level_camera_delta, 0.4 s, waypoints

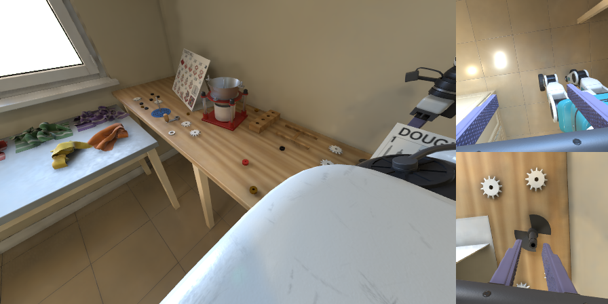R 569 330 395, 0 100 0, 85 0 52, 38. L -323 158 -146, 0 100 0, 70 0 72, 128. Base. Head -46 43. Camera 466, 0 68 73, 100 0 0

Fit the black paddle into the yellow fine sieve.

R503556500500500500500 L500500500 B500500500 E500500
